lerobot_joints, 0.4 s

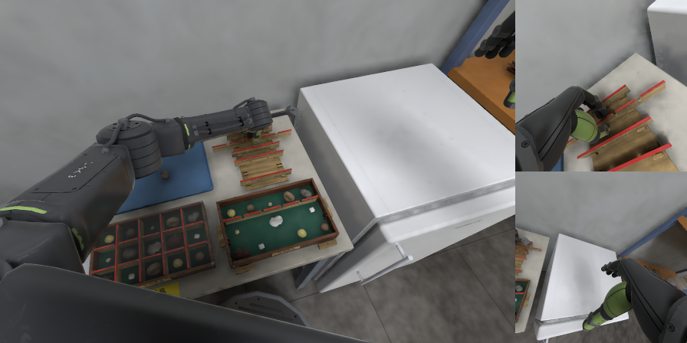R joints 95 58 -59 112 -104 98 -131, 471 -260 442, 0 0 -100, 100 0 0, 96, tips 15 -12 123, 21 106 124, 4 106 125, -13 107 122, -28 104 102. L joints 62 16 -84 59 29 -67 85, 631 141 35, 0 0 -100, -88 -47 0, 15, tips 15 -31 124, 24 -60 126, 7 -62 126, -10 -41 66, -21 -39 60. Torso joints 462. Base. Head 12 56. Camera 94 13 658, 54 11 -83, 20 -98 0
{"right_j1.pos": 94.7, "right_j2.pos": 58.1, "right_j3.pos": -59.4, "right_j4.pos": 112.3, "right_j5.pos": -104.4, "right_j6.pos": 98.3, "right_j7.pos": -131.3, "right_grip.pos": 100, "right_thumb_x.pos": 14.9, "right_thumb_y.pos": -12.0, "right_thumb_z.pos": 123.1, "right_index_x.pos": 21.1, "right_index_y.pos": 105.6, "right_index_z.pos": 124.2, "right_middle_x.pos": 3.9, "right_middle_y.pos": 106.3, "right_middle_z.pos": 125.3, "right_ring_x.pos": -12.6, "right_ring_y.pos": 106.7, "right_ring_z.pos": 121.6, "right_little_x.pos": -28.2, "right_little_y.pos": 104.4, "right_little_z.pos": 102.2, "left_j1.pos": 62.1, "left_j2.pos": 16.1, "left_j3.pos": -84.0, "left_j4.pos": 58.6, "left_j5.pos": 29.3, "left_j6.pos": -67.0, "left_j7.pos": 85.1, "left_grip.pos": 15, "left_thumb_x.pos": 15.3, "left_thumb_y.pos": -30.8, "left_thumb_z.pos": 124.3, "left_index_x.pos": 24.1, "left_index_y.pos": -59.8, "left_index_z.pos": 125.9, "left_middle_x.pos": 6.8, "left_middle_y.pos": -61.5, "left_middle_z.pos": 125.5, "left_ring_x.pos": -9.7, "left_ring_y.pos": -40.5, "left_ring_z.pos": 66.3, "left_little_x.pos": -21.2, "left_little_y.pos": -39.1, "left_little_z.pos": 59.9, "t1.pos": 462.0, "forward.pos": 0.0, "left.pos": 0.0, "turn_left.pos": 0.0, "pan.pos": 11.7, "tilt.pos": 56.1}

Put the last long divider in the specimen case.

{"right_j1.pos": 94.7, "right_j2.pos": 58.1, "right_j3.pos": -59.4, "right_j4.pos": 112.3, "right_j5.pos": -104.4, "right_j6.pos": 98.3, "right_j7.pos": -131.3, "right_grip.pos": 100, "right_thumb_x.pos": 14.9, "right_thumb_y.pos": -12.0, "right_thumb_z.pos": 123.1, "right_index_x.pos": 21.1, "right_index_y.pos": 105.6, "right_index_z.pos": 124.3, "right_middle_x.pos": 3.9, "right_middle_y.pos": 106.3, "right_middle_z.pos": 125.3, "right_ring_x.pos": -12.6, "right_ring_y.pos": 106.7, "right_ring_z.pos": 121.6, "right_little_x.pos": -28.2, "right_little_y.pos": 104.3, "right_little_z.pos": 102.2, "left_j1.pos": 61.8, "left_j2.pos": 15.9, "left_j3.pos": -84.1, "left_j4.pos": 58.1, "left_j5.pos": 29.0, "left_j6.pos": -66.5, "left_j7.pos": 85.2, "left_grip.pos": 0, "left_thumb_x.pos": 15.3, "left_thumb_y.pos": -35.8, "left_thumb_z.pos": 124.3, "left_index_x.pos": 24.1, "left_index_y.pos": -50.9, "left_index_z.pos": 124.9, "left_middle_x.pos": 5.8, "left_middle_y.pos": -51.8, "left_middle_z.pos": 125.6, "left_ring_x.pos": -9.7, "left_ring_y.pos": -40.7, "left_ring_z.pos": 66.3, "left_little_x.pos": -21.0, "left_little_y.pos": -39.1, "left_little_z.pos": 60.0, "t1.pos": 462.0, "forward.pos": 0.1, "left.pos": 0.2, "turn_left.pos": 0.0, "pan.pos": 11.7, "tilt.pos": 56.1}
